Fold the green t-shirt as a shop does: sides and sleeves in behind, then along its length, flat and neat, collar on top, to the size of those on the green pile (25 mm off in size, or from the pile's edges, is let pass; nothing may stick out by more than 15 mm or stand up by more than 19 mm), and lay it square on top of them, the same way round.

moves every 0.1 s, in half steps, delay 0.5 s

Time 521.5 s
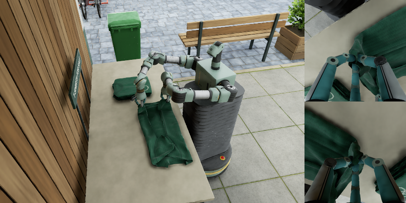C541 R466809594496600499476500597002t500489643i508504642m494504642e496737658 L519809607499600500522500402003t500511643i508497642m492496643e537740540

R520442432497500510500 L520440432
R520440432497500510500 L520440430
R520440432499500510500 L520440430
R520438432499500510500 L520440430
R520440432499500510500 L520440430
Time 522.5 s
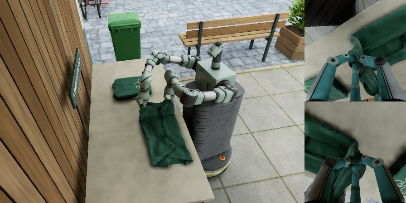C541 R471789569485599498476499597002t500489643i508504642m494504642e502724638 L525789581499600500522500402003t500511643i508497642m492496643e550725516

R516450445499500508500 L516452445
R516452449499500508500 L516454447
R515458453 L513458453t500480488i475513480m525513480
R513462459497500506500 L513460457
R510464463497500506500 L512464463
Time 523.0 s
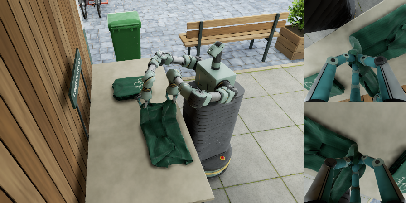C541 R474778556479598497477498597002t500489643i507504642m494504642e508719626 L528778568499600500522501402003t500511643i508497642m492496643e560719506

R509468471497500506500 L510468467m525514480
R508478481 L506478479
hold
hold
hold
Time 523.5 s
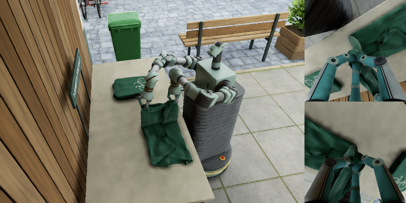C541 R477769545475597496477498597002t500489643i507504642m494504642e515716615 L530769557499600501522501402003t500511643i508497643m492496643e569714499

hold
hold
hold
hold
R501496506 L502496504
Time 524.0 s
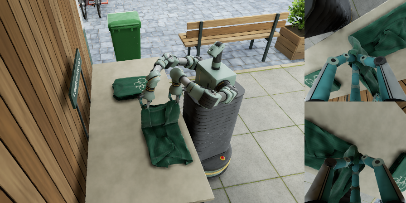C541 R478765541473596495477498597002t500489643i507504642m494504642e519716610 L531766552500600500522500402003t500511644i508497643m492496643e573712497

R501498508 L501496506
hold
hold
hold
hold
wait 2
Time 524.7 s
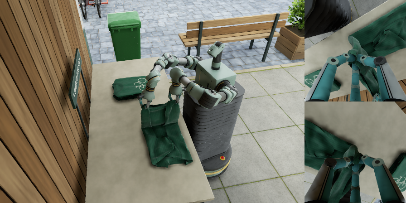C541 R477765541473596495477498597002t500489643i507504642m494504642e519715610 L531766553500600500522500402003t500511644i508497643m492496643e573712497

L502498504
R501496506 L501498506 B500501500
R501496508 L501498508 B500502500
R503496510 L501498508 B501503500
R503498512 L501498510 B501503500
R500498514 L498498514 B501504500
R498498518500500500500 L498498518 B501505500
R500496520 L498496520 B501507500
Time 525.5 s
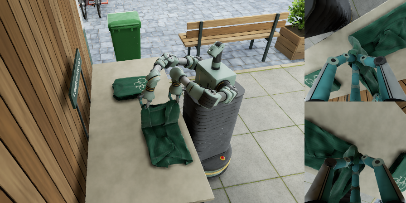C541 R477766541473596495477498597002t500489643i507504642m494504642e519715610 L531766553500600500522500402003t500511644i508497643m492496643e573712497

R500498522 L498496520 B501507500
R500498522 L500496520 B502508500
R499498526 L499498524 B502508500
R497498528 L497498528 B502509499
R497496530 L497498530 B502510499
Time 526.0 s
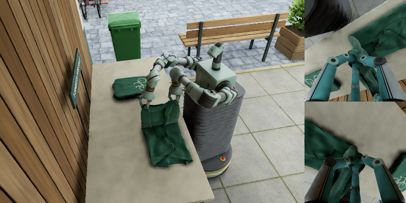C541 R477765541473596495477498597002t500489643i507504642m494504642e518715611 L531766553500600500522500402003t500511644i508497643m492496643e572712496

R498496532 L496496534 B502511500
R498496534 L498498534 B503512500
R498498536 L498498534 B503512500
R496498536 L496498536 B503513500
R494498538 L494498538 B502513500
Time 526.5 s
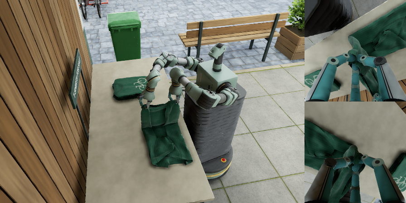C541 R477766541473596495477498597002t500489643i507504642m494504642e516713611 L531766552500600500522500402003t500511644i508497643m492496643e570712494

R496496540 L496496540 B503514500
R497496542 L497498542 B503514500
R495498544 L495498542 B503515500
R495498544 L495498544 B503515500
R495498546 L495498546 B504516500
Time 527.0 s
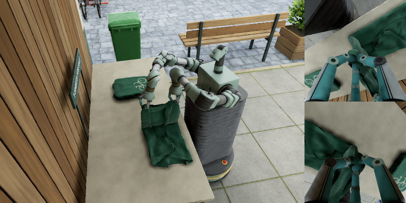C541 R478766541473596495477498597002t500489643i507504642m494504642e515712611 L531766552500600500522500402003t500511644i508497643m492496643e567711492

R495498546 L495498546 B504516500
R493498545 L493498545 B503516499
R493498547 L495498546 B503516499
R494496550 L495496548 B504517500
R494496550 L495498548 B504517500
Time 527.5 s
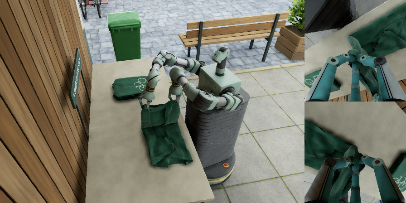C541 R478765541473596495477498597002t500489643i507504642m494504642e513710612 L531766552500600500522500402003t500511644i508497643m492496643e564711491

R495498548 L493498547 B503517500
R495498548 L495498548 B503517500
R496496550 L496496550 B504517500
R497496548 L497498548 B504517500
R495498548 L493498547 B504517500
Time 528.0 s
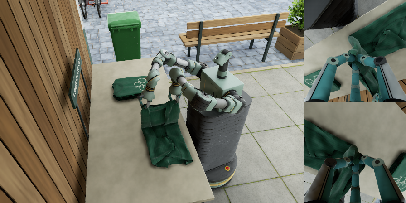C541 R477765541472596495477498597002t500489643i507504642m494504642e513709612 L531765552500600500521500402003t500511644i508497643m492496643e561710489

R495498548 L495498548 B504517500
R495498546 L495498548 B503517500
R495498546 L495498546 B503517500
R497496546 L497498546 B504517499
R495496544 L497498544 B504516499
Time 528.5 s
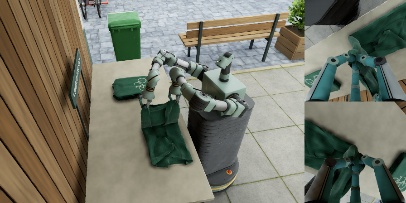C541 R477765541472596495477498597002t500489643i507504642m494504642e513709612 L531765553500600500521500402003t500511644i508497643m492496643e559710488

R493498543 L493498543 B503516500
R493498543 L495498544 B503515500
R497496542 L497496542 B503515500
R497496540 L497496540 B503514500
R496498538 L496498538 B503514500
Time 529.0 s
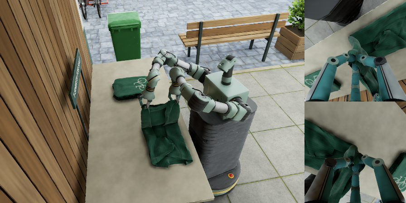C541 R478765541473596495477498597002t500489643i507504642m494504642e514709612 L531766553500600500521500402003t500511644i508497643m492496643e557710488

R496498538 L496498536 B503514500
R496498536 L496498536 B503513500
R498496534 L496498534 B503512500
R498496532 L498498534 B502512500
R498496532 L498498532 B502511500
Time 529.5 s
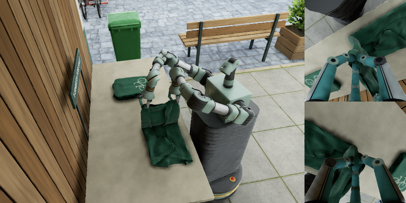C541 R477765542473596495477498597002t500489643i507504642m494504642e516709611 L531766553500600500521500402003t500511644i508497643m492496643e557709488

R499496528 L501496528 B502510500
R499496526 L499496526 B502510500
R497498524 L497498524 B502509499
R500498522 L498498520 B502508499
R500498520 L500498520 B502507500
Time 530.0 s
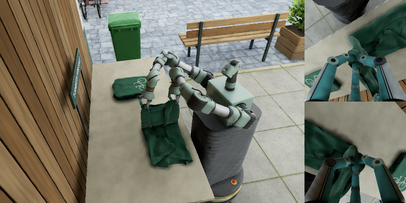C541 R477766542473596495477498597002t500489643i507504642m494504642e518710611 L531766553500600500521500402003t500511644i508497643m492496643e557710488

R500498520 L500498518 B501507500
R500496516 L500496514 B501506500
R503496512 L503496512 B501505500
R501496510 L503496510 B501503500
R501498508 L501498510 B501503500
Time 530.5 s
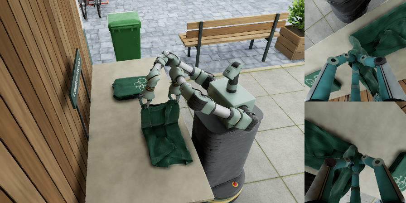C541 R477765542473596495477498597002t500489643i507504642m494504642e520710611 L531766554500600500521500402003t500511644i508497643m492496643e557710489

R501496508
hold
hold
L504498500
hold
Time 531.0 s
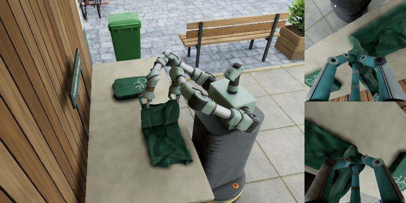C541 R477766543473596495477498597002t500489643i507504642m494504642e521710611 L531765554500600500521500402003t500511644i508497643m492496643e557710489

R502498498
hold
hold
hold
hold
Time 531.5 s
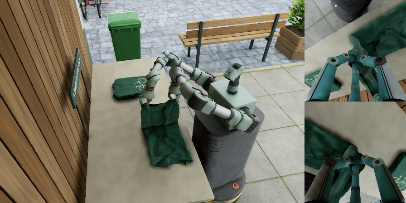C541 R477765543473596495477498597002t500489643i507504642m494504642e521710611 L531766554500600500521500402003t500511644i508497643m492496643e557710489

R508498487 L506498487
R509498473502500500500 L509498473502500500500
R513500459504500500500 L513500457504500500500
R514500449506500501500 L514502447
R516504443506500501500 L517504442506500501500
R519508442506500499500 L517506440
R519510440506500499500 L517510436506498501500
R519512436506500499500 L518512434506498501500
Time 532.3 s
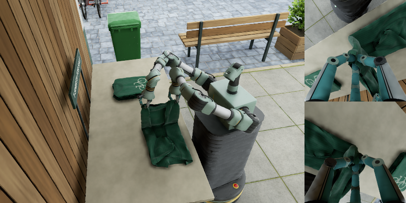C541 R477766541473596496477498597002t500489643i507504642m494504642e521710610 L531766553500600500521500402003t500511644i508497643m492496643e557710488

R520516434506500501500 L518516430506498501500
R520520432506500501500 L520518428506500501500
R520524434506500499500 L520522430506500501500
R520528434506500499500 L520526430506500501500
R519532436506502499500 L520532432506500501500
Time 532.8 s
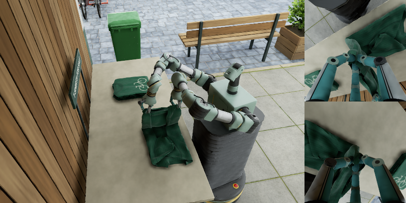C541 R480767531473596500477494597002t500489643i507504642m494504642e519709599 L534767541499600504522504402003t500511644i508497643m492496643e558711474

R519540438506502499500 L518538432506500501500
R519544440506500499500 L517544436506500501500
R519550442506500499500 L517550438506500501500
R518552446506500499500 L517554442506500501500
R518554450506500499500 L516556445506500501500
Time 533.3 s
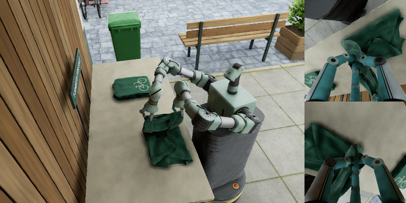C541 R483772518474596504477490597002t500489643i507504642m494504642e518710585 L537772528499600508522508403003t500511643i508497643m492496643e560716458

R515554455 L514556451
R515554459504502498500 L513554455504500500500
R512552463504502498500 L510552461504500500500
R512550469 L512550465504500500500
R509546473504500500500 L509546471
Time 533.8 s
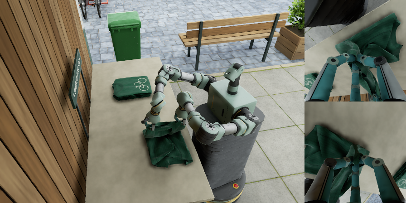C541 R486782506475597509478486596002t500489643i507504642m494504642e517715570 L540782515498599513522513403003t500511643i508497643m492496643e563724443

R508540479504500500500 L509540475504500500500
R508526487 L506528485
hold
hold
hold
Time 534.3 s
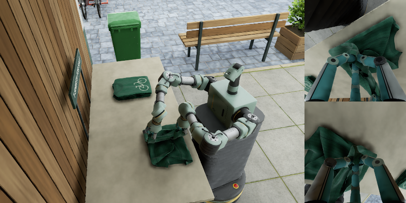C541 R489793498476596512479483596002t500489643i507504642m494504642e517721560 L541793507498599516522516404003t500511643i508497643m492496643e567733433

R502498502
hold
hold
hold
L502498500
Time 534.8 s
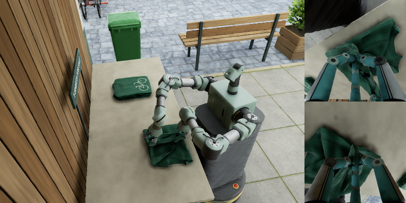C541 R489797496476596514479481596002t500489643i507504642m494504642e517725556 L542797504498598517522518404003t500511643i508497643m492496643e569737429

R502496500
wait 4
R503504494 L505504492500500502500
R506512485502500498500 L506512485
R509522475 L509520473502500502500
R512528467504500498500 L510526467504500500500
R512534463504500498500 L510532461504500500500
R513538459504500498500 L513538459504500500500
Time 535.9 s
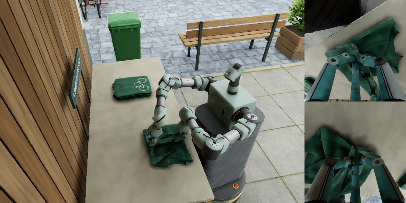C541 R489797496476596513479481596002t500489643i507504642m494504642e517725555 L542797504498598517522517404003t500511643i508497643m492496643e569737429

R513542459504500498500 L515542457504500500500
R513544459506502499500 L513546455504500500500
R513546459 L513548455504500500500
R513548459504500496500 L513548455504500500500
R512548461502500496500 L513548459
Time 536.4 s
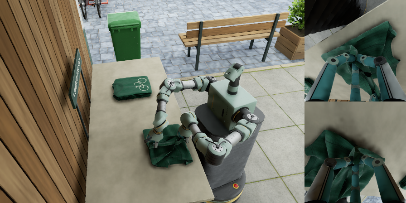C541 R491802490478596516478479595002t500489643i507504642m494504642e519729549 L543802498497598519522519404003t500511643i508497643m492496643e572741424

R510548463502500496500 L510548461502500502500
R510546469 L510546467502500502500
R509542473502500498500 L510544469
R509538477502500498500 L509538475502500500500
R508532483 L506530479
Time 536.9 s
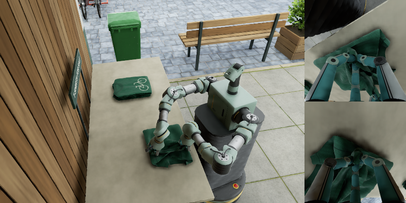C541 R493812481479596519479476595002t500489643i507504642m494504642e523737537 L546812489497597522522522405003t500511643i508497643m492496643e580748416

R505520489 L506520487
hold
hold
hold
hold
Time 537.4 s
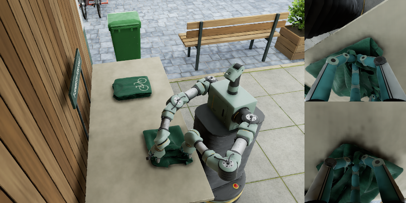C541 R494821475481596521478475594002t500489643i507504642m494504642e529747528 L547821482496597524522524405003t500511643i508497643m492496643e587755410

hold
hold
R503498506500500498500
hold
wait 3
R504498502496500500500 L500498500496500500500
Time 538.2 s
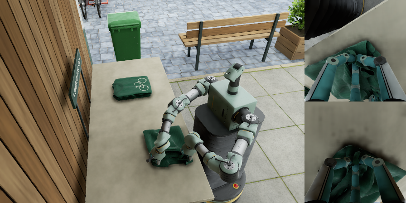C541 R494823473482596521478475594002t500489643i507504642m494504642e531750525 L548823481496597524522524405003t500511643i508497643m492496643e589757409

R506498501492500497500 L500498498492500499500
R506498499488500497500 L498498496488500499500i476513481
R506496497488500497500t500518489i479488484m521487484 L499498494488500499500t500483490i478511484m522512484
R507496495486500496500t500515492i483490488m517490488 L501500492486500498500t500487493i483509488m518509488
R507496493486500496500t500513493i485491490m515491490 L501500492488500497500t500489494i485508490m516508490
R505498492486500496500t500509496i490494494m510494494 L503500490486500496500t500493496i489505494m511505494
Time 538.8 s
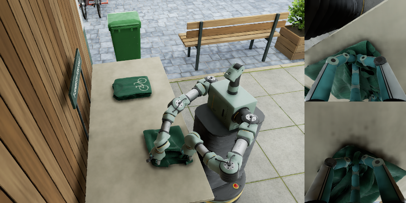C541 R495823474483596521478475594002t500489643i507504642m494504642e531750525 L548823481496597524522524405003t500511643i508497643m492496643e589756409

R507498493489498495500t500498500i501501500m498500501 L501498490486500498500t500502500i501498500m499499500
R505498492489498495500t500492502i509505503m490505504 L501498490486500498500t500508502i508494503m491494503
R507496491489498495500t500491502i510506503m488506504 L501498488488500499500t500509503i510493504m490493504
R507496489486500496500t500489502i511507503m486507503 L501498488488500499500t500511502i511493503m488493503
R507496489486500496500t500494501i506504502m493504501 L502498486488500499500t500506501i507496501m494496501
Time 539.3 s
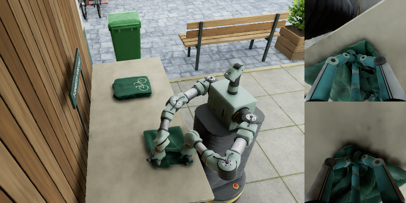C541 R495823472485598514478483596002t500489644i508504643m494505642e528749529 L548823479497599516522516404003t500511644i508497643m492496643e586754411

R507496489486500496500t500495501i505503501m495503501 L502498486486500498500t500505500i505497500m495497500
R507496489489500495500t500496500i504502500m496502500 L502496486486500496500t500503500i504498500
R507496489489500495500t500496500i504502500m496502500 L502496486486500496500t500504500i504498500m496498500
R508496487489500495500 L502496486486500498500t500504500i504498500
R508494487486500496500t500496500i504502500m495502500 L502496484486500498500t500504500i504498500m496498500
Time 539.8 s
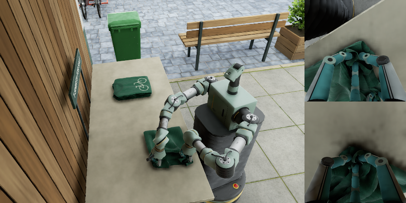C541 R496823469488599506476491597024t500479646i517510646m483510646e525749532 L548824476499600508522508403024t500521646i517490646m483490647e584752413

R506496487486498496500i504502500m495502500 L502496484486500498500t500504500i504498500m496498500
R506494487486498496500t500496500i504503500m495502500 L502494484488500497500t500504500i504498500m496498500
R508496485486498496500t500497500i503502500 L502494484488500497500t500504500i504498500m496498500
R508496483488500497500t500495500i504502500m496502500 L502496482488500499500t500504500i504498500m496498500
R508496483488500497500 L502496482486500498500t500504500i504498500m496498500
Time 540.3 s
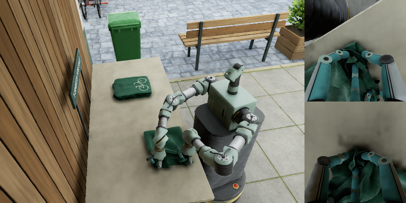C541 R497823466491600498476500597038t500473647i523513647m477514646e524750534 L548823472500600499522499402038t500528647i523486646m477486647e582749414

R508494483489500495500t500495500i504502500m496502500 L504496482486500498500t500504500i504498500m496498500
R508492483487500494500i504502500m497502500 L502494480486500498500t500504500i503498500m496498500
R507488477488500497500t500496500i504502500m497502500 L503488474488500499500t500503500i503498500m496498500
R507480471490500499500t500497500i504502500m497502500 L506480468490500499500t500504500i503498500m495498500e510470497
R509472475492500499500t500497500i503502500m497502500 L505472472e512468497
